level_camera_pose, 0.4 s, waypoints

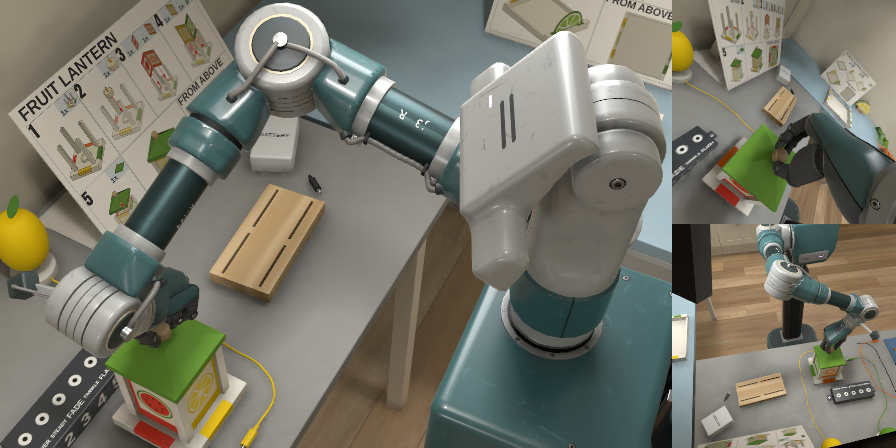R -224 890 588, 0 100 2, 32 -2 95, 15, tips 15 32 124, 24 62 125, 6 62 125, -10 43 56, -22 41 51. Base. Camera 1092, 0 76 65, 100 0 0
R444723397500600502532498595015t500500500i500500500m500500500r500500500l500500500 B500500500

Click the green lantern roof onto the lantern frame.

R444725396500600502532498595000t502515496i498491497m500493497l501500501
